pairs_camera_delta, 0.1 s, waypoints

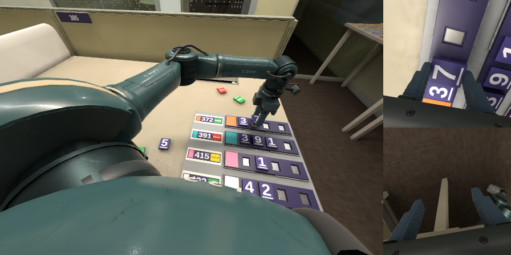R 570 142 336, 1 65 76, -18 75 -64, 72. L 274 -38 566, 1 65 76, -17 75 -64, 48. Base. Head 42 49. Camera 458, 0 -65 -76

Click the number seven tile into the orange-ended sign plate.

R: position x=-1 y=+0 z=+1 rotation rx=+0.6 ry=-0.3 rz=+0.3 | L: position x=-1 y=+7 z=+10 rotation rx=+0.0 ry=+0.0 rz=+0.7 grip=-10 | base forward=+0 left=+0 turn_left=+0.0 | head pan=-0.1 tilt=+0.0
